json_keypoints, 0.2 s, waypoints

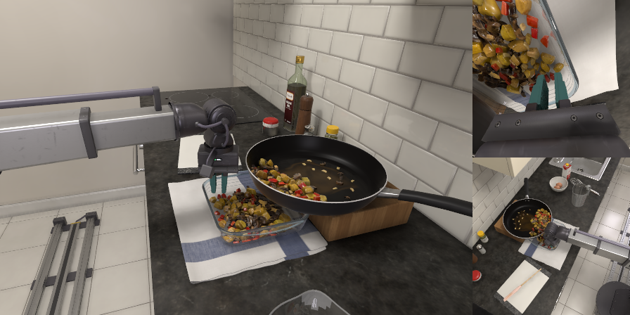R 719 55 53, -1 -3 -100, -95 31 0, 15. Camera 570 -540 458, 27 84 -47, 95 -30 1
{"arm": {"points": [720.6, 57.9, 172.6, 735.3, 49.4, 52.6, 702.5, 60.0, 52.8]}}

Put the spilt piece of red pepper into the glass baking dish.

{"arm": {"points": [720.4, 57.8, 218.0, 735.2, 49.3, 97.9, 702.4, 59.9, 98.1]}}
